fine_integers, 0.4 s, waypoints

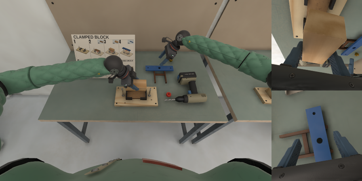R 850 -185 883, 1 50 -87, 100 -2 0, 71. L 594 -6 929, 14 -51 -85, 99 -1 16, 55. Base. Head 0 54. Camera 137 -1 1512, 58 0 -82, 0 -100 0
84962,-18544,88268,-19440,-19172,-5248,7114,59434,-563,92893,19098,18037,-3604,5474,0,0,0,7,9478

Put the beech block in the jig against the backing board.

84976,-18507,88287,-19440,-19170,-5247,7115,59497,-536,87941,19086,18034,-3613,4878,-1,9,0,20,9467
